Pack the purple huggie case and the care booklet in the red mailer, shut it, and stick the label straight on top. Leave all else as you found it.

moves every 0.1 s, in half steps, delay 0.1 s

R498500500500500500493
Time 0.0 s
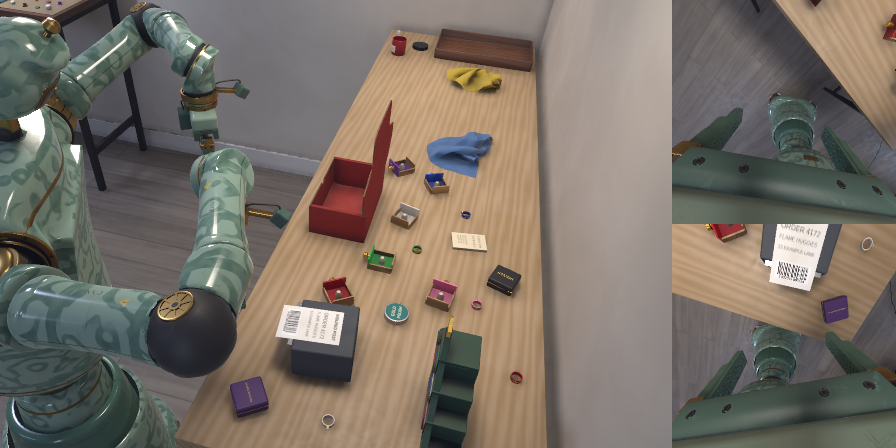C540 R462677410500600500528500404110e466622338 L439666484500600500529500404110e401618545

R504510480
R511526451500498500492 L498498500
R516538423500496500500 L498498498
R520546410500496500492
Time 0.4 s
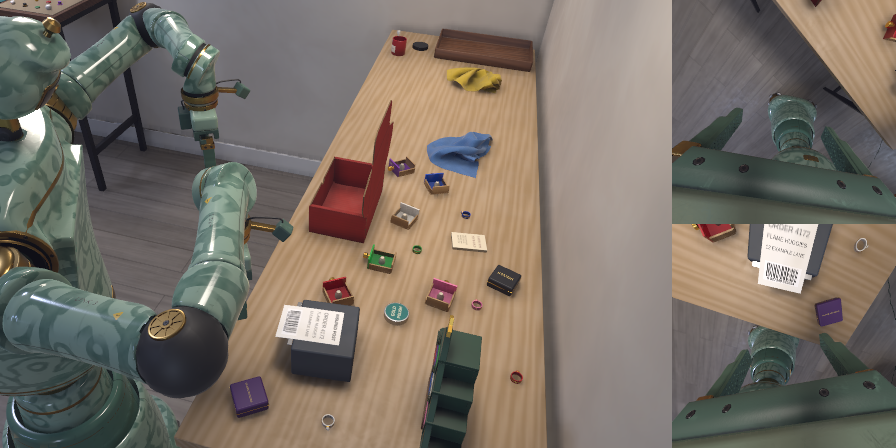C540 R464681403499600500529500404095e464624333 L440666485500600500529500404110e401618545

R522548406
R523550404498496500497
R517558419
R510572447498498498500
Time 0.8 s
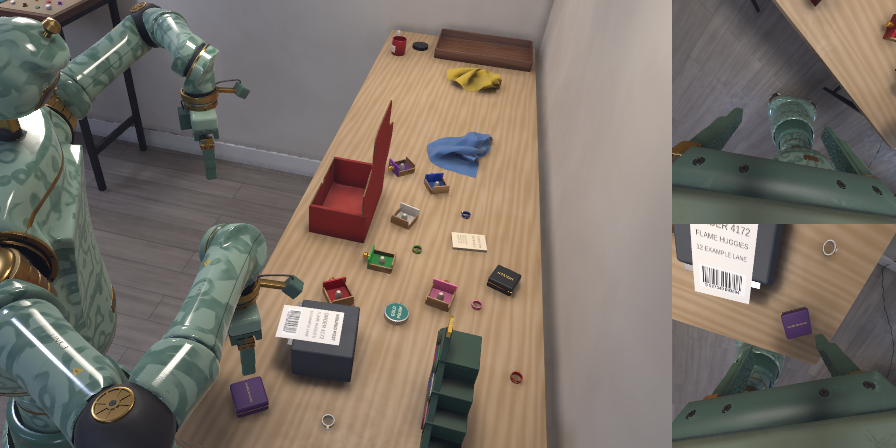C540 R468690385499600501532501405084e453631314 L440666484500600500529500404110e401618545

R505570472
R501554490
R500532498
R500514500
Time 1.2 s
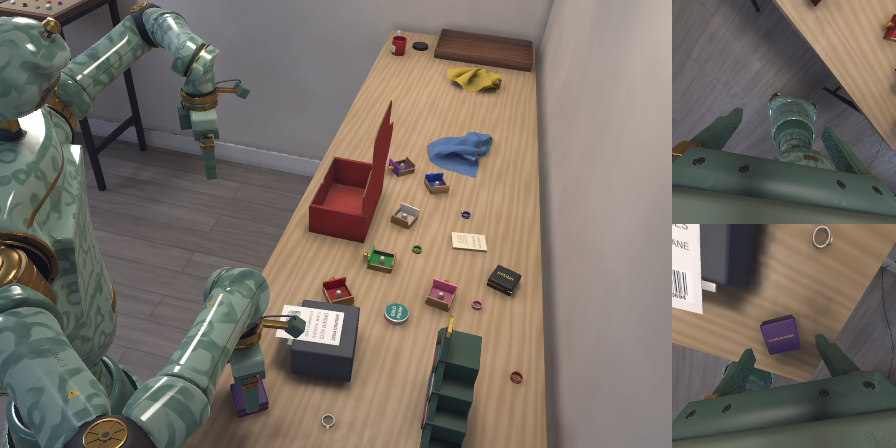C540 R470706377500600500532500405084e449638309 L440666484500600500529500404110e401618545

R500504500
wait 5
R498498500
hold
hold
R498502502500498500493
R496514504500496500500
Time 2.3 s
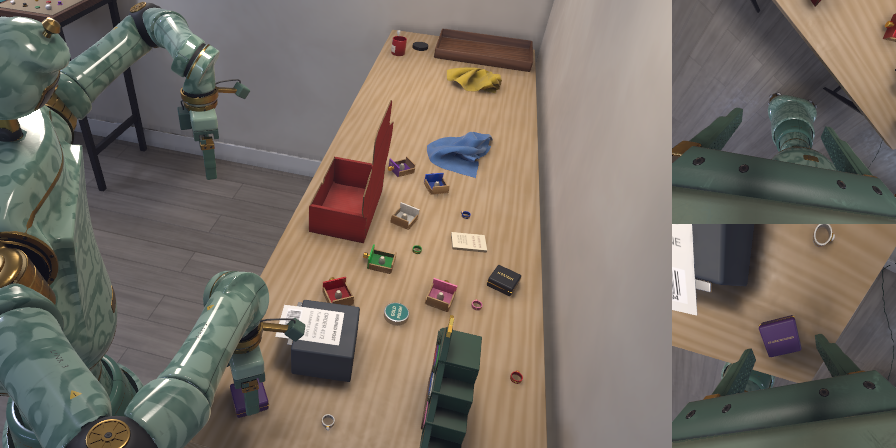C540 R470707377500600500532500405084e450638310 L440666484500600500529500404110e401618545

R495528506500496500500
R496534504
R498532502
R498526500
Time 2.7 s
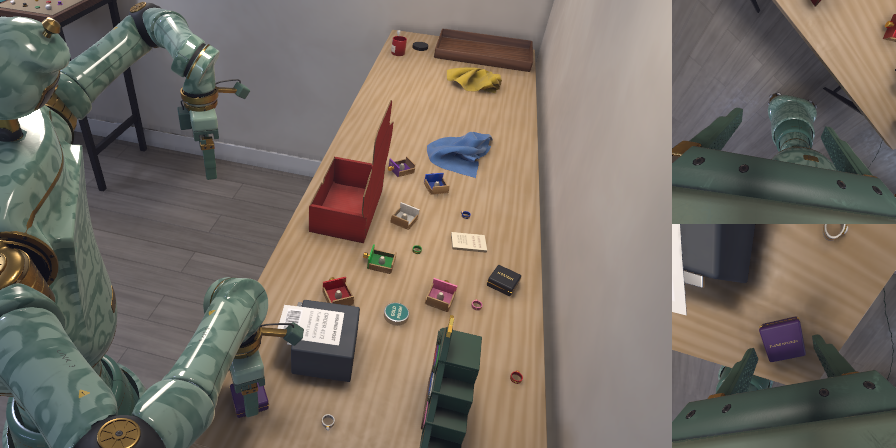C540 R469712378500600500534500406077e451640311 L440666484500600500529500404110e401618545

R498520500
R498512500500498500500
hold
hold
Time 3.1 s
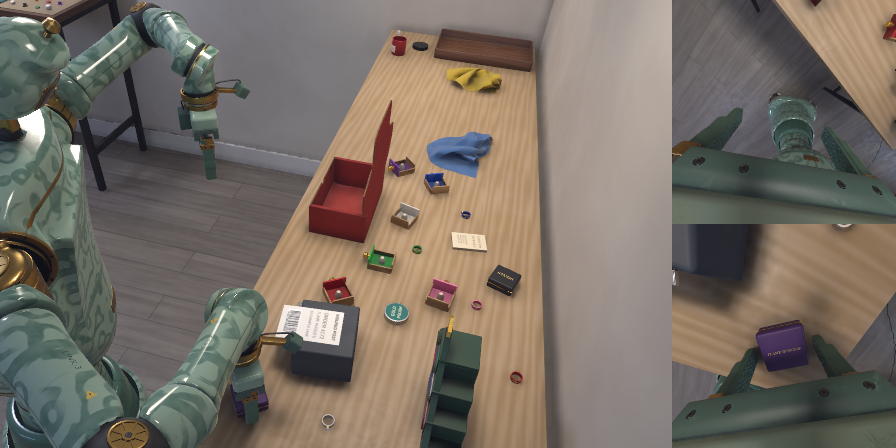C540 R469717378500600500535500406077e452642311 L440666484500600500529500404110e401618545

R500498500500500500474
hold
hold
hold
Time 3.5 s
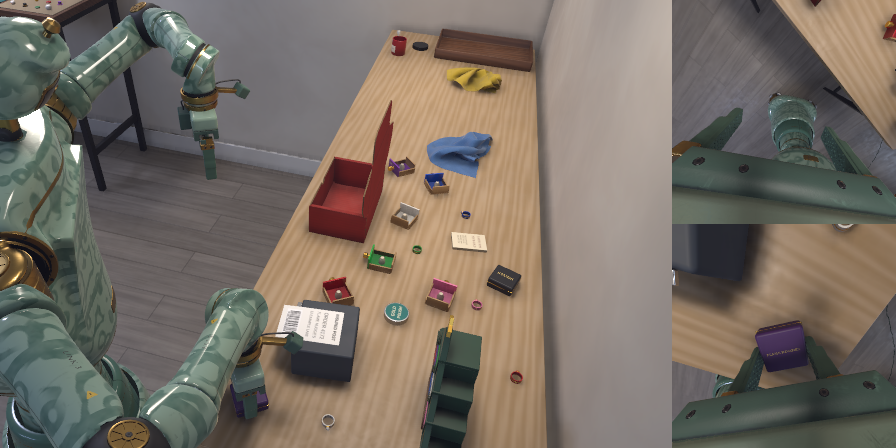C540 R469717378500600500535500406055e452642311 L440666484500600500529500404110e401618545

hold
R498498500500500500494
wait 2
R500460502
R497422508500502500500
R484414534500508500500
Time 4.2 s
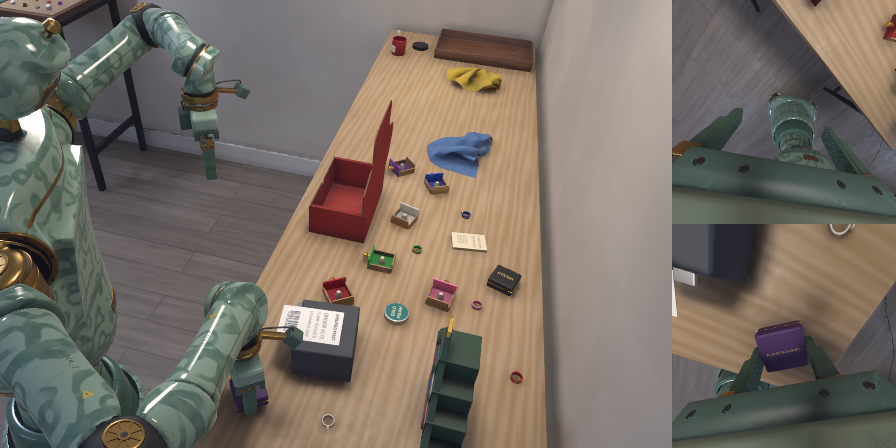C540 R469711379500600500535500406055e451641311 L440666484500600500529500404110e401618545

R471422565500512500500
R462438588500514500500e555466568
R455454602502516500500e561468589
R452460605502518500500
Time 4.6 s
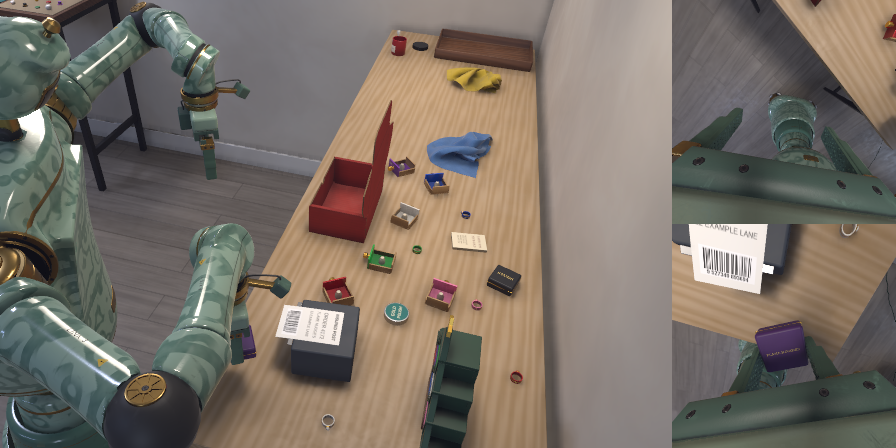C540 R462696394501600499526499404055e458634320 L440666484500600500529500404110e401618545

R455462602502516502500
R460468586502514502500
R469476567502512500500
R481484540502508500500
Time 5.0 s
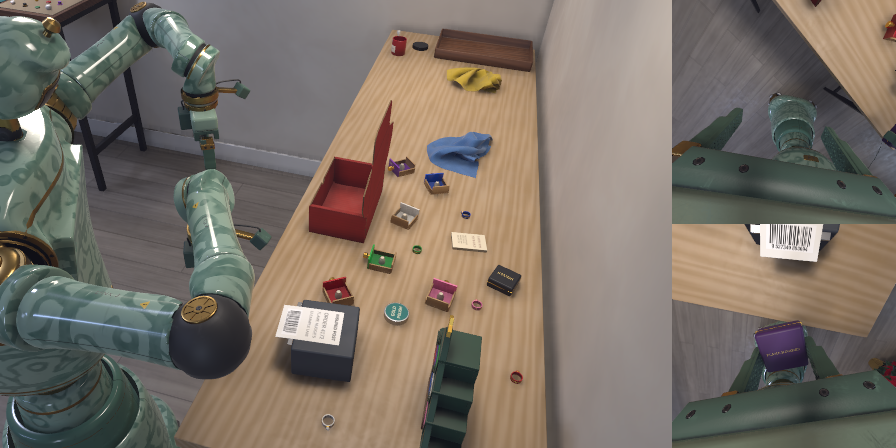C540 R453688414500600499515499401055e469628342 L440666485500600500529500404110e401618545

R490492517
R497498506
hold
hold
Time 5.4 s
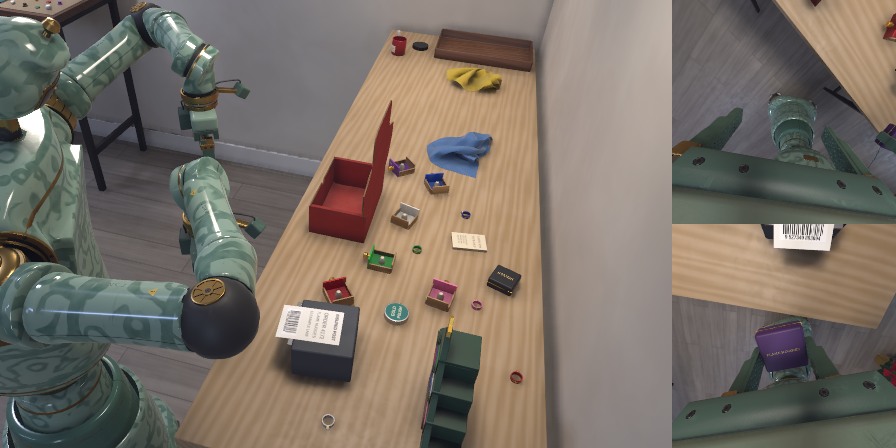C540 R452687417500600500513500401055e471628348 L440666484500600500529500404110e401618545

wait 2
B501501500
B503504499
B505507498
B508510498
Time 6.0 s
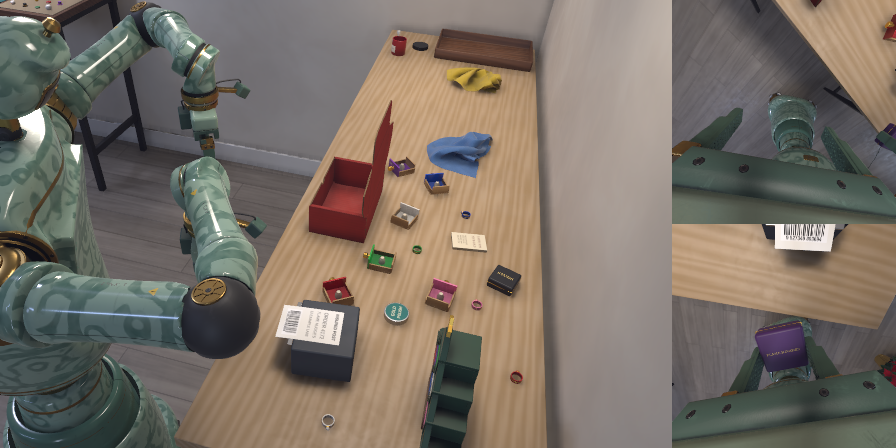C540 R452687418500600500512500401055e471628349 L440666485500600500529500404110e402618546

B510513497
B512515497
B514518496
B516520496
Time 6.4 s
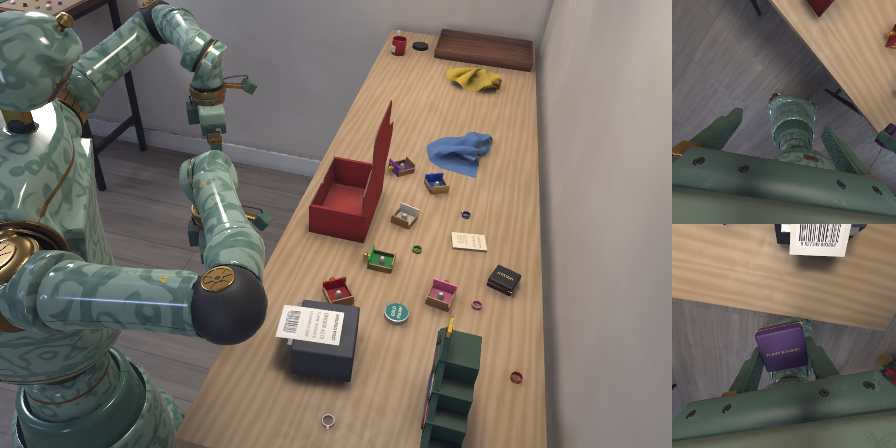C540 R454687424500600500512500401055e473628354 L443666491500600500528500404110e405618552

B517522495
B519524494
B521527494
B522529494
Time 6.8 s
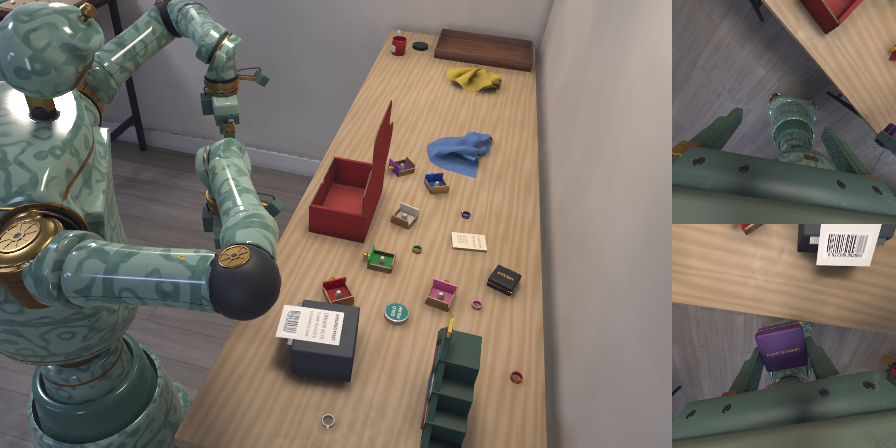C540 R459687434500600500510500401055e476628364 L448666501500600500527500404110e412618562

B523530494
B524531493
B525532493
B526533492
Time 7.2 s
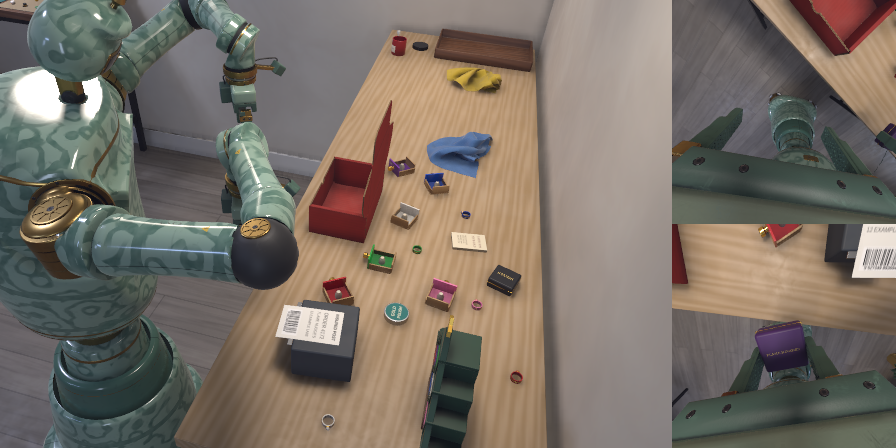C540 R465687447500600500508500400055e481628377 L456666515500600500525500403110e420618577

B527534492
B527535492
B527535493
B527535493
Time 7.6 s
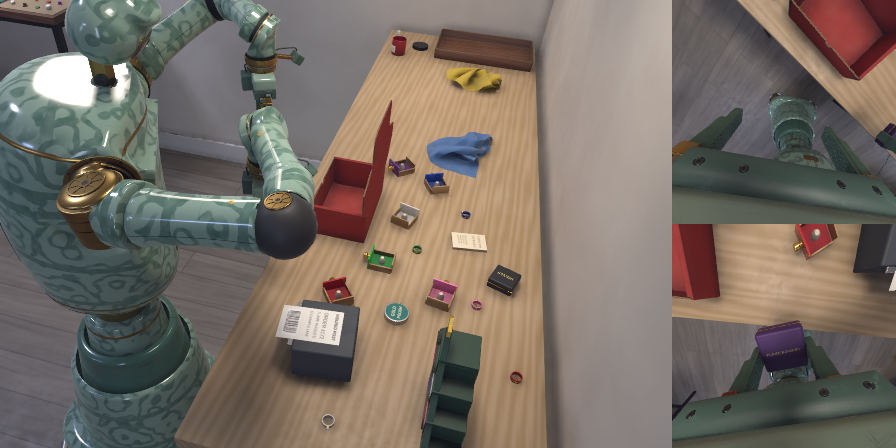C540 R473687462500600500506500400055e487628392 L465666530500600500523500403110e431618593

B527535492
B527534492
B527533493
B526532493
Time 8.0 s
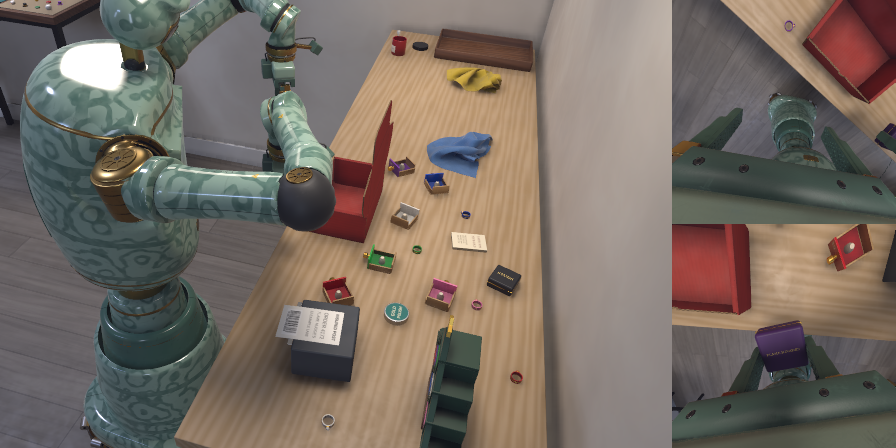C540 R481687478500600500503500400055e493628407 L475666545500600500521500402110e442618609

B524532493
B523530493
B522528494
B521527494
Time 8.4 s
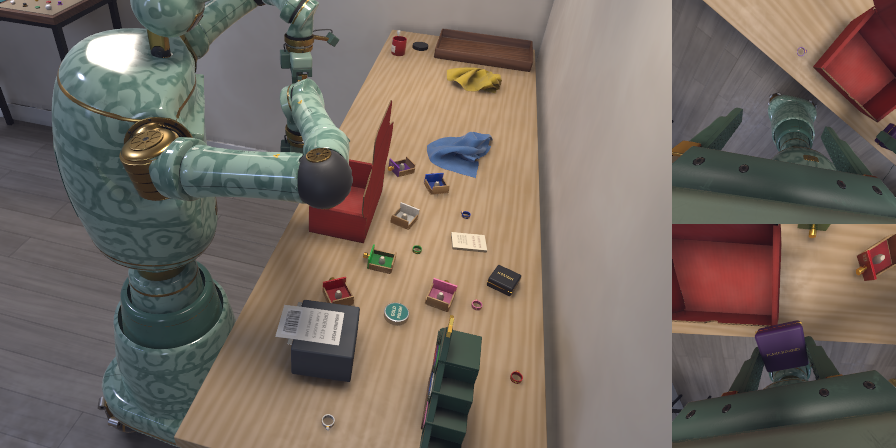C540 R488687490500600500502500400055e500628420 L483666558500600500519500402110e453618624

B519525494
R498498500 B518523495
B516520496
B514518496
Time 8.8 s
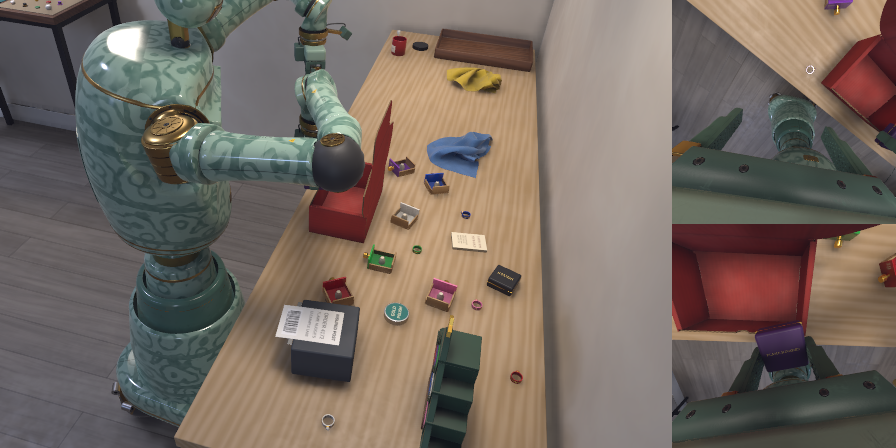C540 R495687502500600500500500400055e505628431 L492666570500600500517500401110e461618635

B512515497
B510513497
B508510498
B505507498
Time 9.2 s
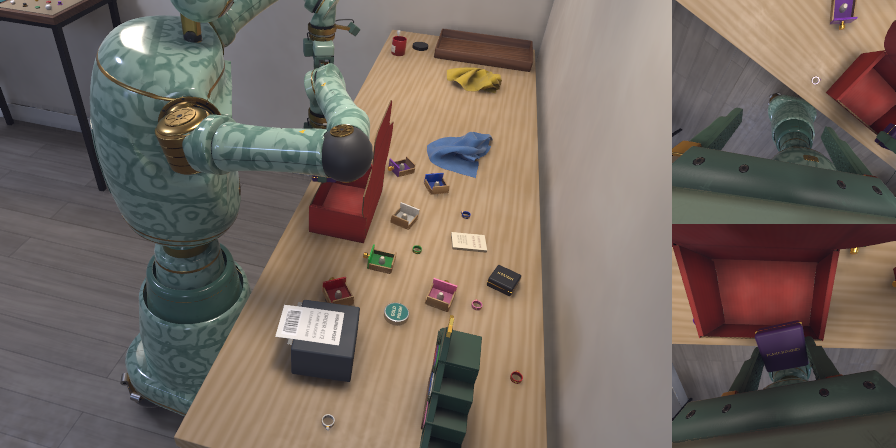C540 R499687509500600500499500400055e508628438 L496666577500600500516500401110e467618642

B503504499
hold
hold
R502500498500502500500
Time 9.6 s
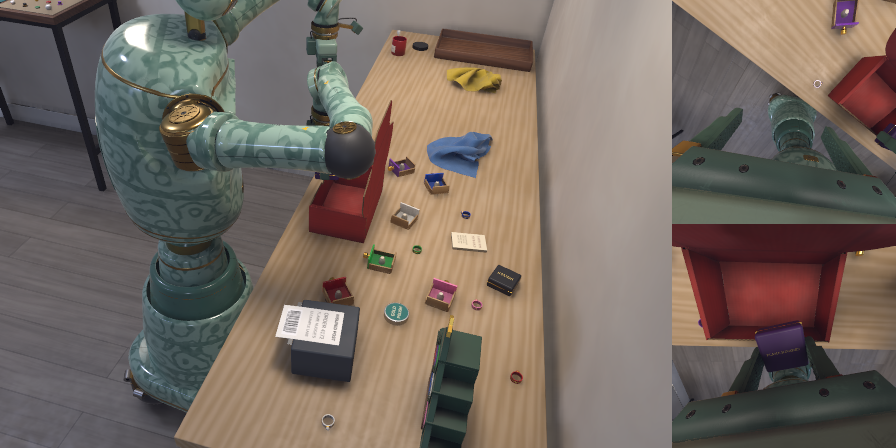C540 R500687511500600500498500400055e509628440 L498666579500600500515500401110e468618644

R512512490500512500500
R525524481500522500500
R533536477500530500500
R533544475500532498500
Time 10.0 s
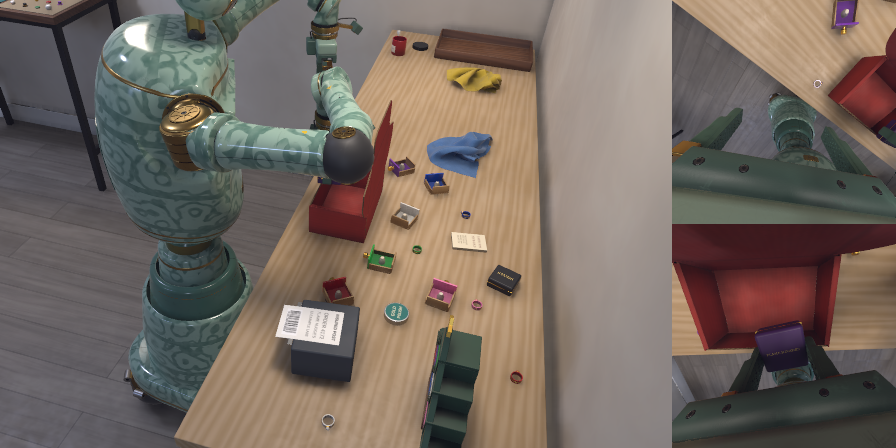C540 R503689509500600500490500401055e508630437 L498666579500600500515500401110e468618644

R525554481500522498500
R516560489
R508562494
R502562498
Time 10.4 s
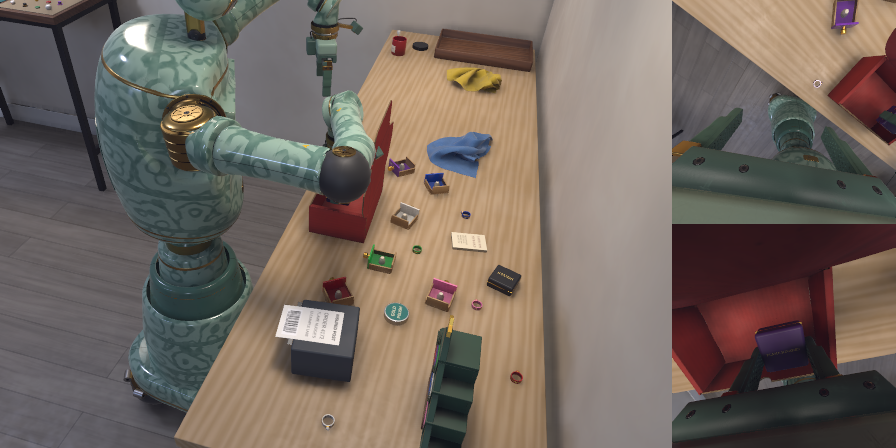C540 R509701505500600500474500404055e508637434 L498666579500600500515500401110e468618644

R498554500
R498540500
R498526500
R500516500
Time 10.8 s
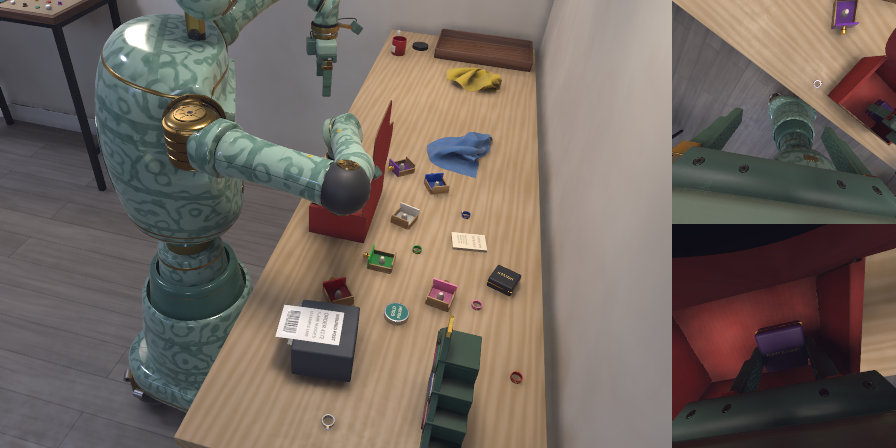C540 R509713505500600500474500403055e508643434 L498666579500600500515500401110e468618644

R500508500
R498502500500500500511
hold
hold
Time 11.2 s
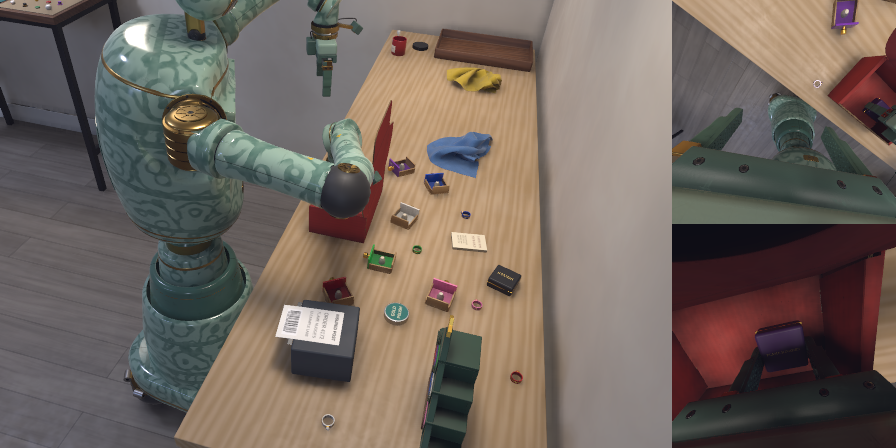C540 R510716505500600500474500403059e508645434 L498666579500600500515500401110e468618644

hold
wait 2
R500472500
R500440500
R496416500
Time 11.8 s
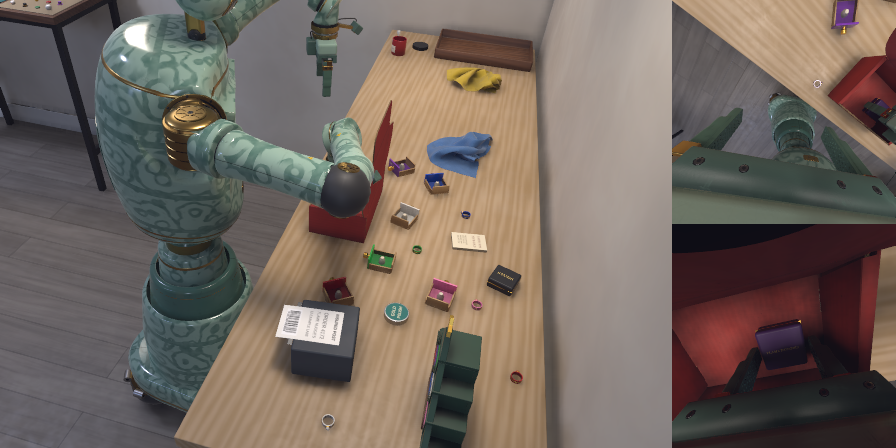C540 R509713505500600500474500403066e508643434 L498666579500600500515500401110e468618644

R492406500
R488400492
R481400479
R477410457
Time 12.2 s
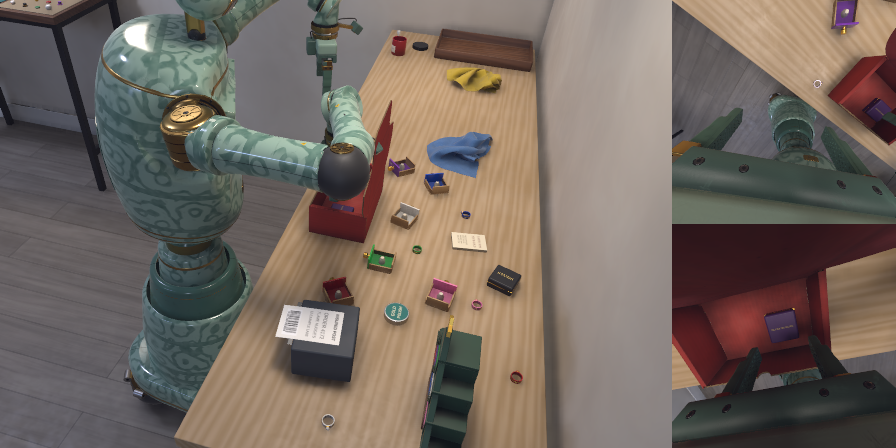C540 R508693504501600500474500403066e506632432 L498666579500600500515500401110e468618644

R474422437
R473428425
R475432419498502502500
R483438415
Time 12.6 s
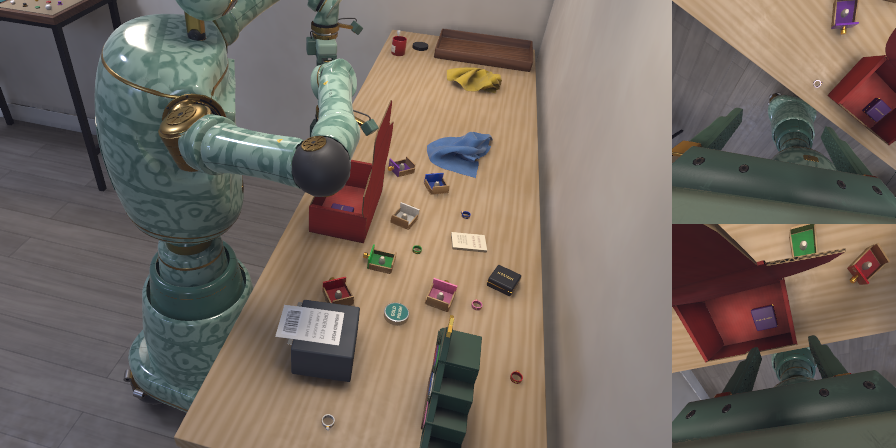C540 R503676492501600501474501403066e496624420 L498666579500600500515500401110e468618644

R497444412498500500500
R519454407498498498500
R539468409498498494500
R561486416498498494500
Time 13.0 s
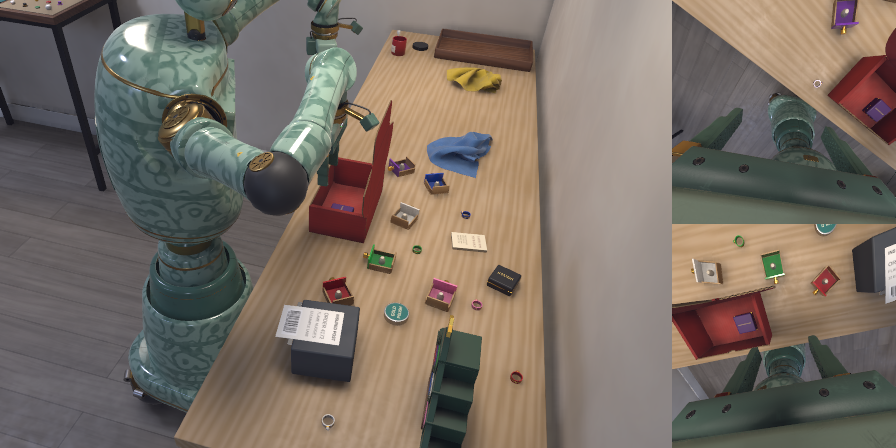C540 R501664476501600501474501403066e480623405 L498666579500600500515500401110e468618644

R578500427496496492504
R592514443496494490500
R601524459496494490505
R603532473496494488500
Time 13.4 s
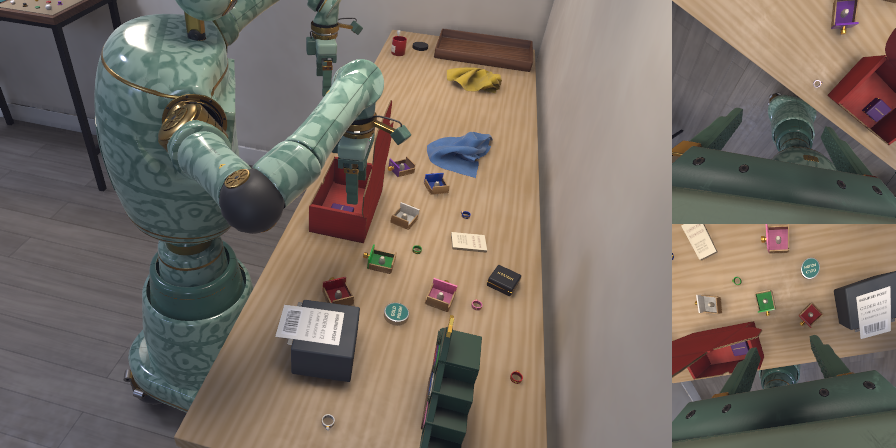C540 R515662459506600500477502403070e474626401 L498666579500600500515500401110e468618644

R604536485496494486505
R602540497496494486500
R600544509496494486503
R599546521496496488500
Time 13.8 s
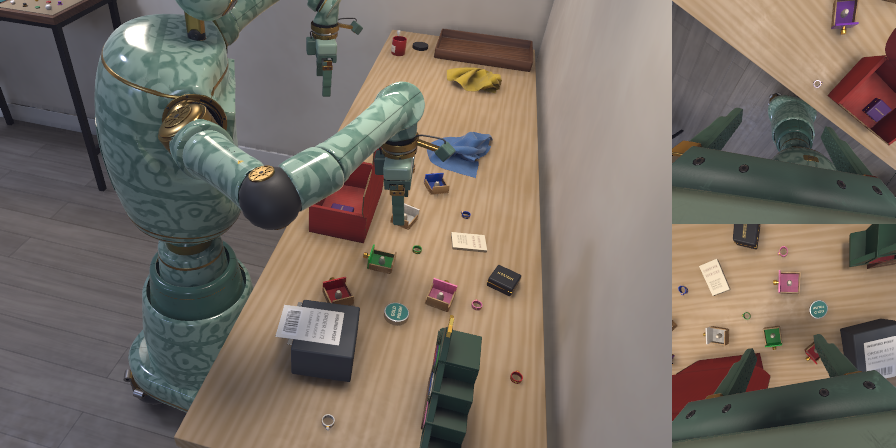C540 R540670455515599499482501402081e482627405 L498666579500600500515500401110e468618644

R595546531498496490500
R588546545498496492500
R582544555
R576544563500498494500
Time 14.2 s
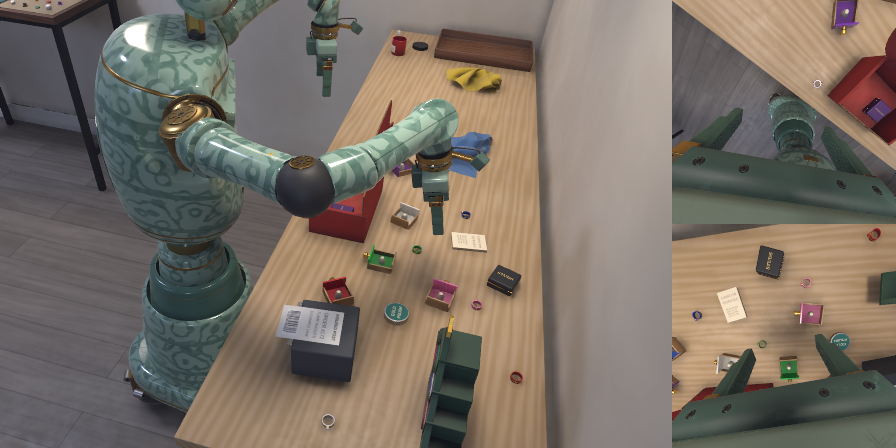C540 R561679461521598497485500401084e494629416 L498666579500600500515500401110e468618644

R572544570500498494500
R570546572498498494500
R568546570
R562550564500498494500
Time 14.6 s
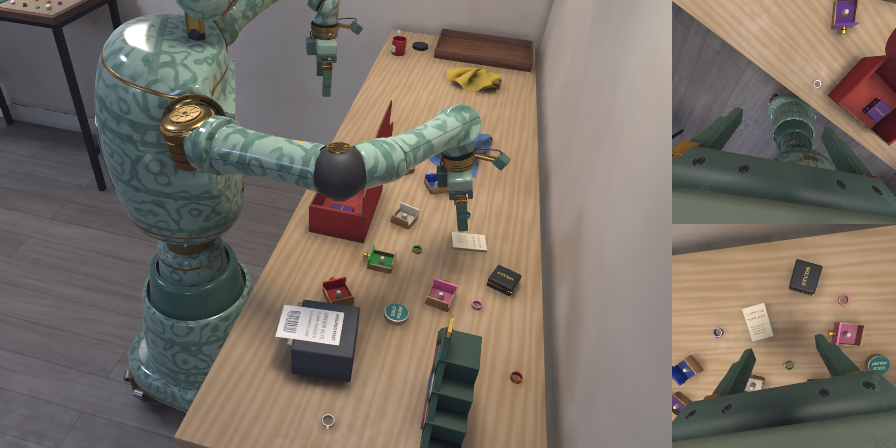C540 R577688476523597497486500401084e507633433 L498666579500600500515500401110e468618644

R556556556
R535560537
R517560517
R506550504
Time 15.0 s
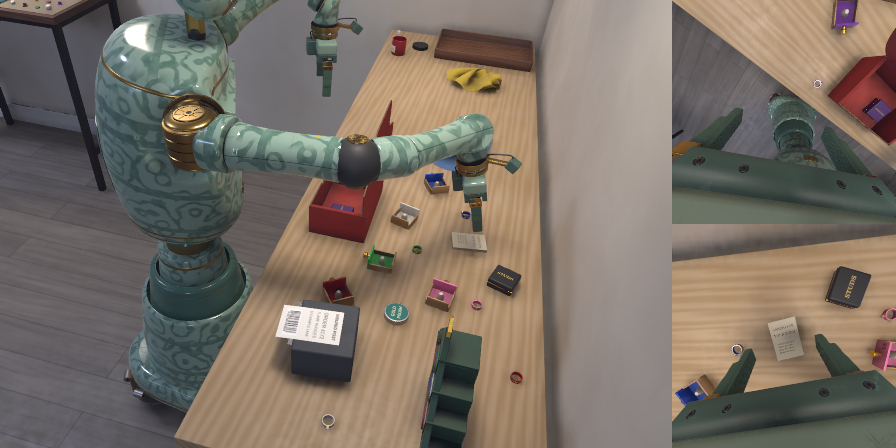C540 R588700488525597497487501401084e514640450 L498666579500600500515500401110e468618644

R500536500
R498522500
R500510500
hold
